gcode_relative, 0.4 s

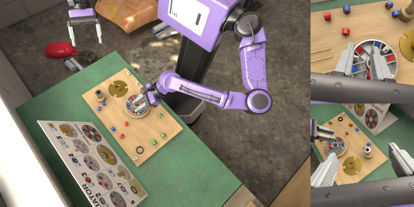R 510 -210 1068, 48 64 -59, 80 -60 0, 94. L 514 69 868, 59 -35 -73, -52 -85 -1, 32. Base. Camera 791 377 1714, -36 -27 -89, -67 74 5

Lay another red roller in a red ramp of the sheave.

T2 G91 G1 X83.0 Y26.6 Z-5.6 A-3.0 B-4.4 C13.7 S31.6
